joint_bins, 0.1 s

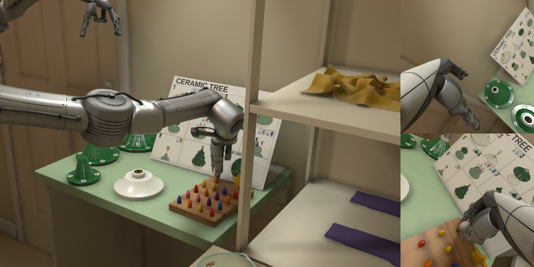R joints 69 35 -57 40 100 -58 -47, 840 -251 61, 0 0 -100, 57 82 0, 14, tips 16 35 134, 26 66 135, 7 64 135, -10 44 66. L joints 76 59 -41 107 66 -97 56, 698 239 409, 0 0 -100, -100 0 0, 104, tips 9 10 133, 26 -112 135, 6 -113 135, -11 -44 72. Torso joints 822. Base. Camera 86 -1229 655, 54 76 -36, 82 -57 2

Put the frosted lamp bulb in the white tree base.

129 130 127 131 133 123 121 0 128 128 128 128 128 128 128 128 128 128 128 126 128 128 128 128 128 128 128 255 128 128 128 128 128 128 128 128 128 128 128 128 128 128 128 128
